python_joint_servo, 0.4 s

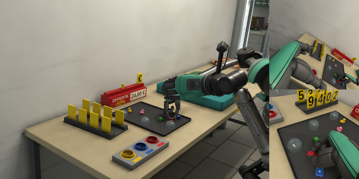R joints 60 103 -74 116 119 -24 5, 438 -356 877, 3 52 -85, 100 -6 0, 3, tips 15 35 125, 15 61 126, 6 43 74, -10 40 66, -21 39 60. L joints 60 36 -13 110 83 -77 65, 512 88 1190, -13 -89 -43, -99 11 5, 96, tips 15 12 123, 21 -106 124, 4 -106 125, -13 -107 122, -28 -104 102. Torso joints 221. Base. Camera 748 994 1480, -8 -94 -32, -100 7 5
right.servo_j([1.048, 1.799, -1.297, 2.026, 2.077, -0.416, 0.083])
right.gripper.move(0.003)
right.move_thumb(0.015, 0.035, 0.125)
right.move_index(0.015, 0.061, 0.126)
right.move_middle(0.006, 0.043, 0.074)
right.move_ring(-0.010, 0.040, 0.066)
right.move_little(-0.021, 0.039, 0.060)
left.servo_j([1.042, 0.633, -0.228, 1.921, 1.446, -1.352, 1.141])
left.gripper.move(0.096)
left.move_thumb(0.015, 0.012, 0.123)
left.move_index(0.021, -0.106, 0.124)
left.move_middle(0.004, -0.106, 0.125)
left.move_ring(-0.013, -0.107, 0.122)
left.move_little(-0.028, -0.104, 0.102)
torso.move(0.221)
base.move(0.000, 0.000, 0.000)

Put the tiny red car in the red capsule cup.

right.servo_j([1.054, 1.818, -1.259, 2.045, 2.061, -0.448, 0.127])
right.gripper.move(0.001)
right.move_thumb(0.014, 0.036, 0.124)
right.move_index(0.016, 0.061, 0.124)
right.move_middle(0.006, 0.043, 0.072)
right.move_ring(-0.010, 0.040, 0.064)
right.move_little(-0.021, 0.039, 0.057)
left.servo_j([1.042, 0.634, -0.227, 1.922, 1.447, -1.352, 1.141])
